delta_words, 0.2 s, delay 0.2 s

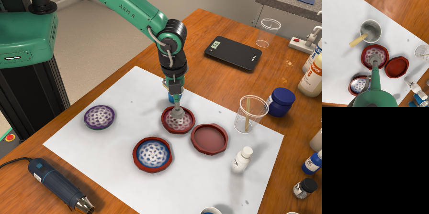R 89 578 489, 17 99 -3, 99 -17 -3, 40. Camera 615, 4 75 66, 100 -6 0

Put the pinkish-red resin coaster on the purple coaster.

R right 1 down 16 near 1 tipnear 1
